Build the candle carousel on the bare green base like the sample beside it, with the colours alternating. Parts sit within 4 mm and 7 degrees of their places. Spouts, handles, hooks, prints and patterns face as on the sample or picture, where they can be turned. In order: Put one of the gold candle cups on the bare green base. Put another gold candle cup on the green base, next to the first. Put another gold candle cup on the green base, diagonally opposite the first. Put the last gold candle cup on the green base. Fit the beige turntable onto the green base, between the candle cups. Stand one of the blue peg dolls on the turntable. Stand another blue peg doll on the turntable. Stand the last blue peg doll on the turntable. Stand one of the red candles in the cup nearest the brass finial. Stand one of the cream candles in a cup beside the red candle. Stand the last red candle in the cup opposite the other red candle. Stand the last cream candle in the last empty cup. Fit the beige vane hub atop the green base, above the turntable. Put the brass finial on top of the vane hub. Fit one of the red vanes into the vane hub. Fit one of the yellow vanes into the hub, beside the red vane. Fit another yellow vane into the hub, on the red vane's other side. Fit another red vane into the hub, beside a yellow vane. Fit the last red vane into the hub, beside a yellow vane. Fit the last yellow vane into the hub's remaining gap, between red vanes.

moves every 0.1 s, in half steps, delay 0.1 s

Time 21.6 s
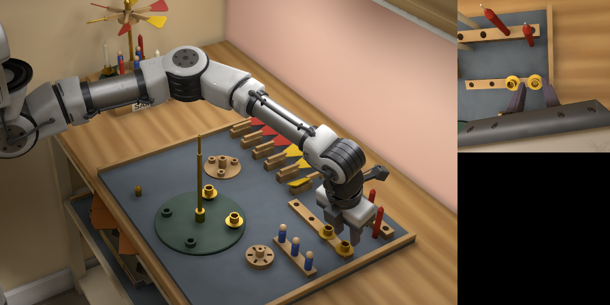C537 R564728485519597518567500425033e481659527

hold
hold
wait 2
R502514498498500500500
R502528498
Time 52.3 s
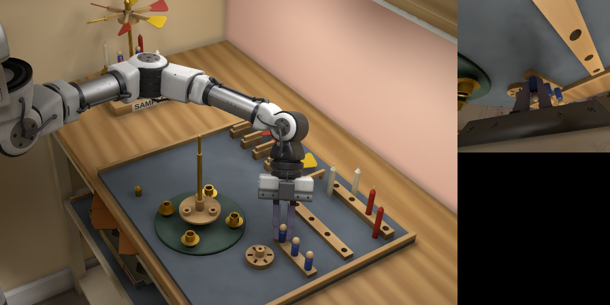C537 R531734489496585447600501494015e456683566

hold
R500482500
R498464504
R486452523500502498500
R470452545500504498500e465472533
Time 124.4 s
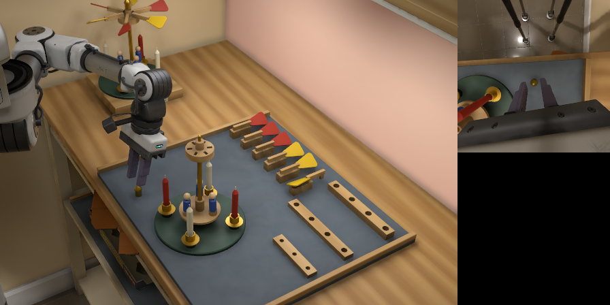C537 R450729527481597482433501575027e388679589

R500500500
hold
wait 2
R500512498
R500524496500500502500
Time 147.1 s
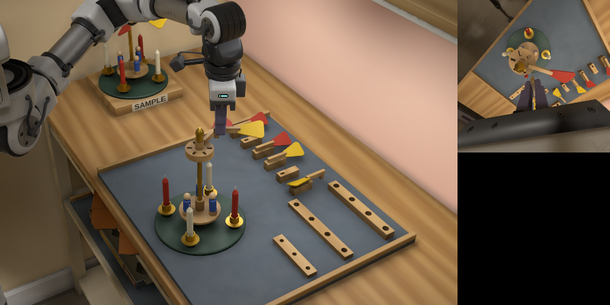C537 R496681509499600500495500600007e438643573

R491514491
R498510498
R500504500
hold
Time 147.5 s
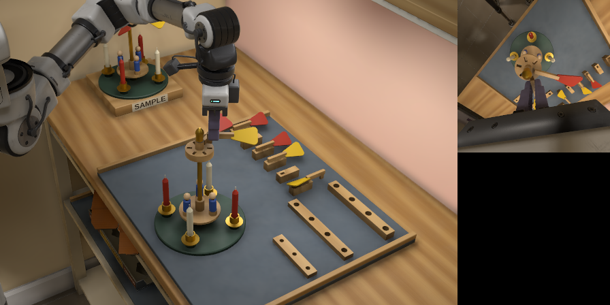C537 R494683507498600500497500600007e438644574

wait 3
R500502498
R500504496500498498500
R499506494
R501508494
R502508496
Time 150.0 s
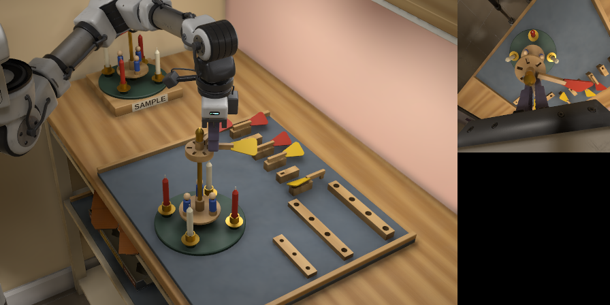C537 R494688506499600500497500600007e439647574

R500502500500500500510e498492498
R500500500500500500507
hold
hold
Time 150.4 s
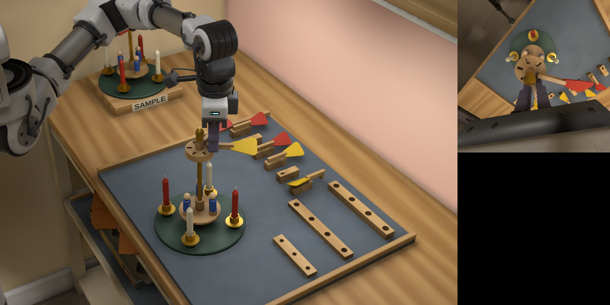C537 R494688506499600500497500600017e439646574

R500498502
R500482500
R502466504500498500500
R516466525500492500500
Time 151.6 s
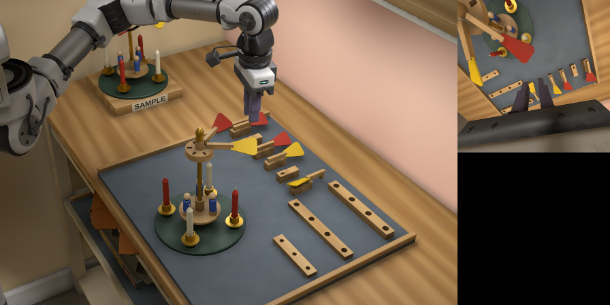C537 R515690536499600500464500593019e437647576

R551560574502478498500
R544576562502480500500
R537586549502484500500e514540501
R527594534502488498500e508544503
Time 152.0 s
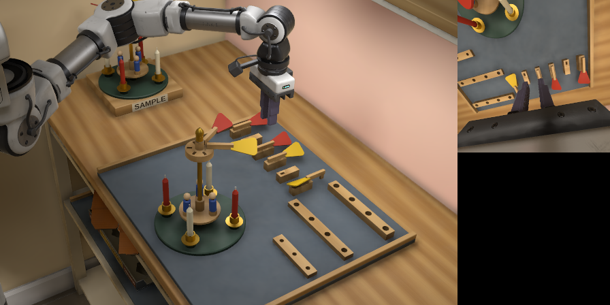C537 R526706552499600500449500586019e441657576

R518596522502492498500e506546503
R509580513e500538504
R504558504e502526502
R500532500
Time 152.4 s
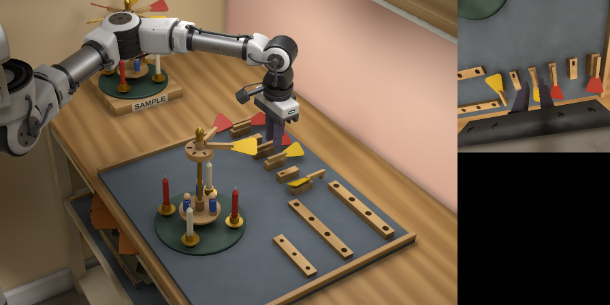C537 R528722556500600500446500584019e442664577

R500514498
hold
R500502500
hold
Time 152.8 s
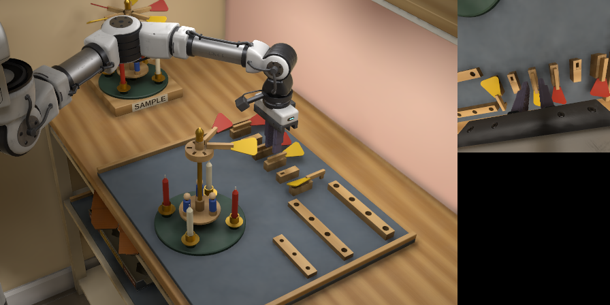C537 R528725555500600500446500584019e442666577

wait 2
R500512500
R500524500
R500530500498500500500
R500530500
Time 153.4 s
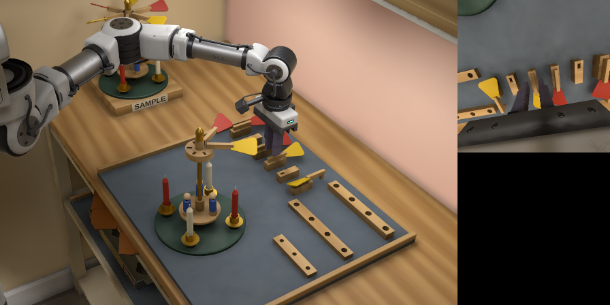C537 R528728555500600500446500584019e442667577

R500524500
R500518498
R500510500
hold
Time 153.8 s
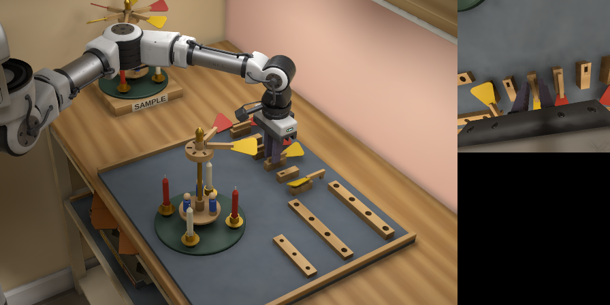C537 R528733555500600499446500584019e442671577

hold
R500500500500500500481
hold
hold
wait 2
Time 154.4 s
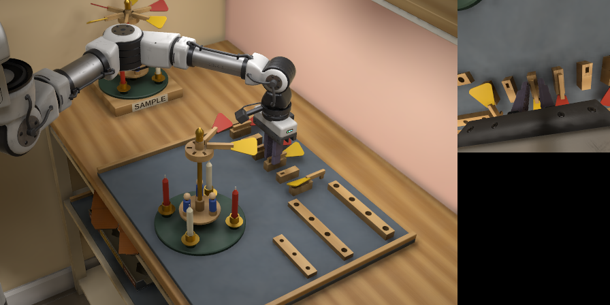C537 R528734555500600499446500584009e442671577

hold
hold
hold
R500482500
R498464500e498476500
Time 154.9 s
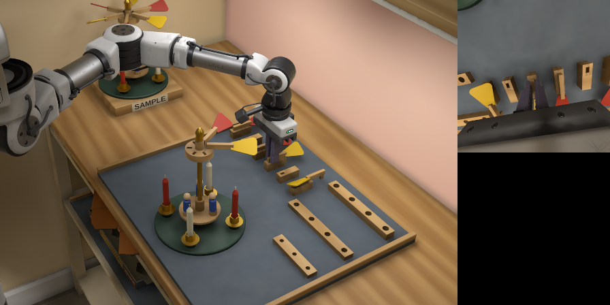C537 R528733555500600499446501584007e442671577

R482444500500492500500e485466507
R462434497500480500500e463464517
R436438498500466500500e444462525
R415446496500454502500e428466529
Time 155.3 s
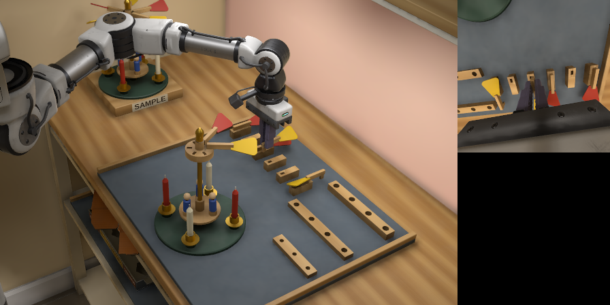C537 R523721555501600500437500578007e438665579

R407450494498450502500e420468527
R407448490498448502500e422464521
R410446482498446502500e427464515
R415444472498444502500e432460508
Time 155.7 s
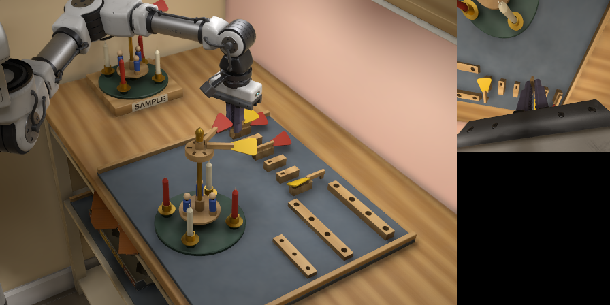C537 R503710553501600500413500549007e421657585

R426442456498440502500e446454501
R436440441498440502500e463448493
R453440426498442502500e485442485
R466442417498442500500e502446482
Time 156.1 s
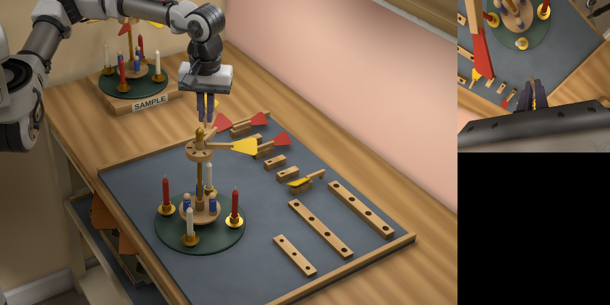C537 R487697543500600500400500507007e409647585

R480446407498444500500e531470483
R487448405498448502500e545476482
R489450405498450502500e554480479
R490456411498454500500e548474478
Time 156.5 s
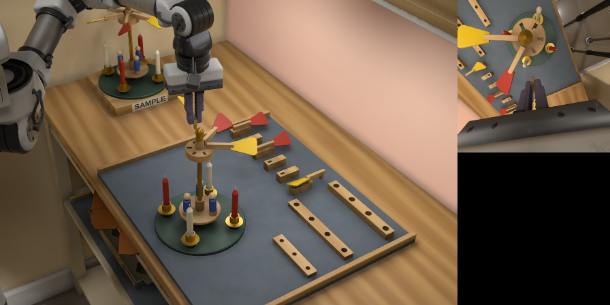C537 R483685523500600500406500466007e413638581

R494480434498466500500e541490484
R497504462498478500500e534514495
R499514484e520520502
R500510496e506512503
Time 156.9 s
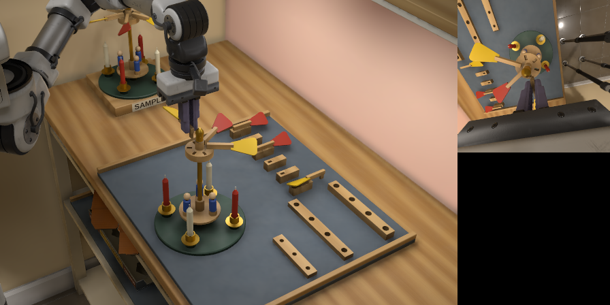C537 R482682511501600499416500446007e422636578

hold
R500502500
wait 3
R502500502
R504504504
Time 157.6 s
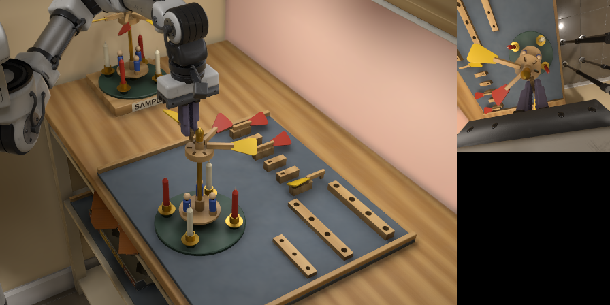C537 R482683511501600499416500446007e423638578

R506506503502502500500
R508506503
R506506501
R504508502500502500500
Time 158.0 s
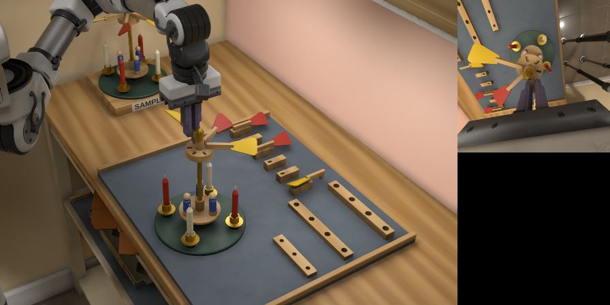C537 R483684511501600500415501447007e424638578

R502510500
R500512500
hold
R500504500
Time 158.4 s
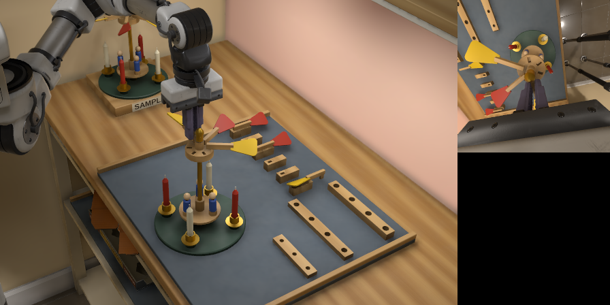C537 R484686511501600500415501448007e425640578

R500504500
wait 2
R500504500
R500508500
R500512500
R500514500
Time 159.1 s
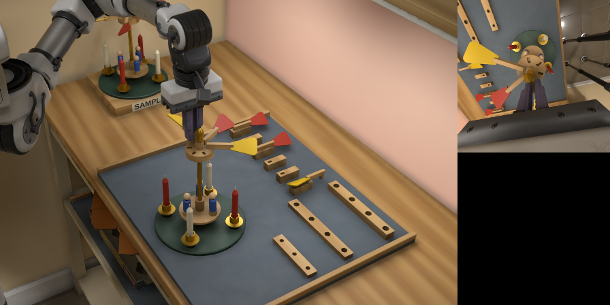C537 R484687511501600500415501447007e425640579

R500514500
R500514500
R500512500
hold
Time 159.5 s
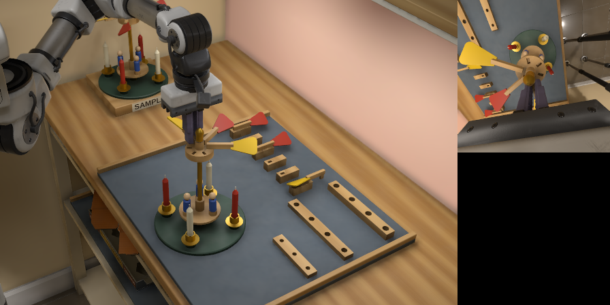C537 R484688511501600500415501448007e425641579

hold
R500504500
R500502500500500502510
R500500500500500502507
hold
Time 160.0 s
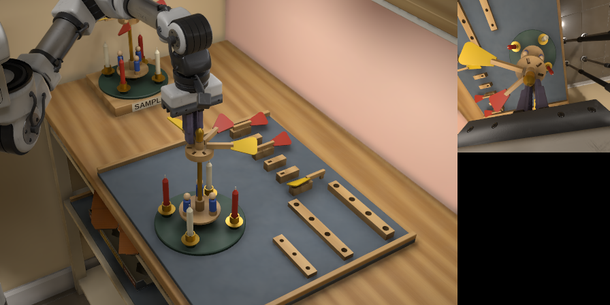C537 R484688511501600500415500448007e425641579

hold
hold
hold
R500498500
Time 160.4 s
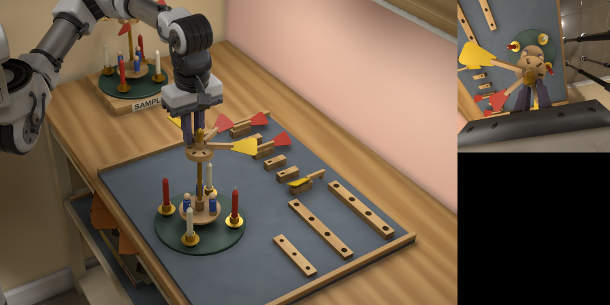C537 R484688511500600500415500448014e425641579

R500484500e496486496
R500466502
R499448514500508500500
R499444532500518500500
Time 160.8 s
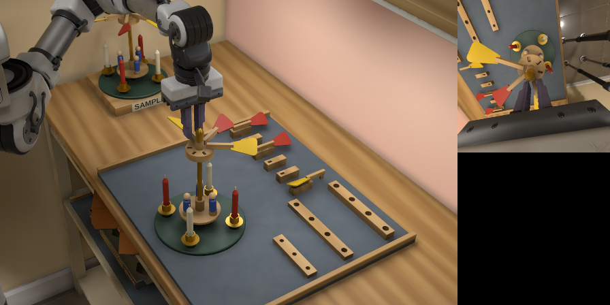C537 R484683512500600500414500448014e425639578

R497476560500532500500
R498518585500542500503e457546530
R498542593500546500500e440534527
R500550592502548500500e440530524
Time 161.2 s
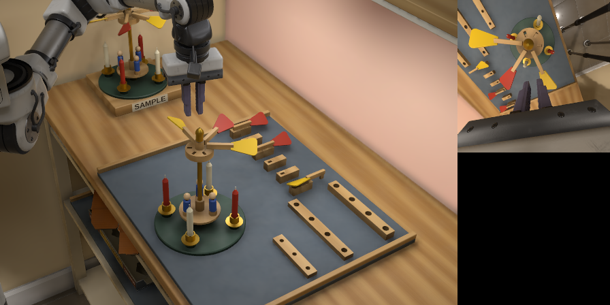C537 R483681526500600499404500472014e419644582

R502552590502548500500e445518515
R508552588500548500500e455526514
R514552587502550498500e469544515
R522554586502550498500e483552514
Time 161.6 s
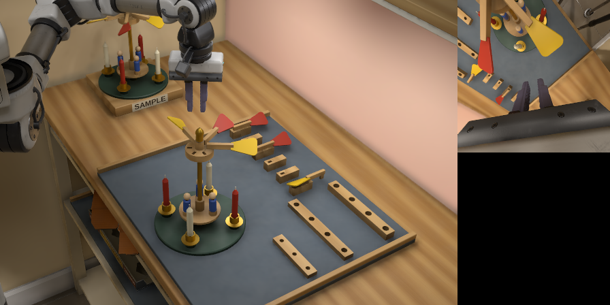C537 R484692546500600499400500508017e407649586

R528552584502550500500e497544508
R533552581502550500503e507540505
R541552579502548500500e518536502
R549552576500548498500e524536502
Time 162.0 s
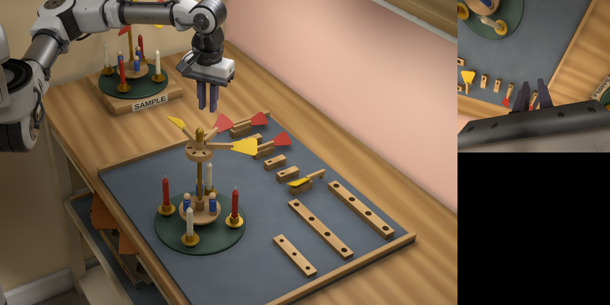C537 R490704564500600500410500544017e405660588

R553552572500548498500e528534499
R552550570502548498504e536526495
R552550570502546498500e540524494
R550546564502542498500e541520492
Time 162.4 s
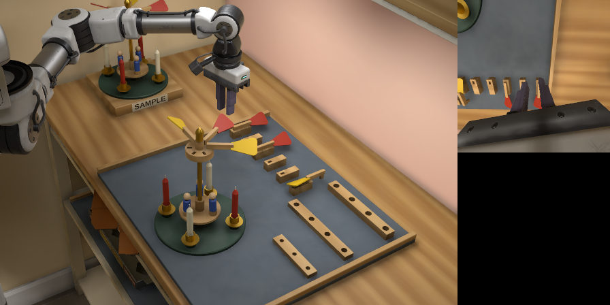C537 R501716580500600499431500573021e412667588

R536542543502530498500
R518540520502516500500
R509524507
R502512500
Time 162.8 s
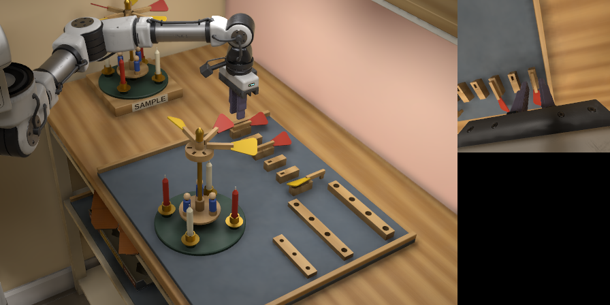C537 R507725588499600500446500584021e418672587

hold
hold
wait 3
R502512500
R502524498500500498500
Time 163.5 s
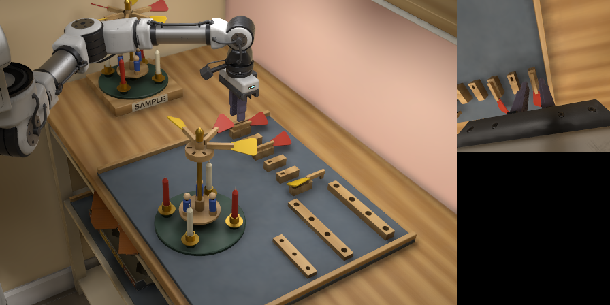C537 R507725588500600500446500584021e418673587

R502530498
R500530500
R500526500
R500520500
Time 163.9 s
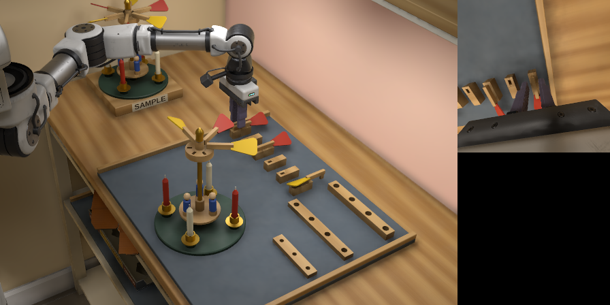C537 R508731588501600500446500584021e418676587

R500510500
hold
hold
R500500500500500500479
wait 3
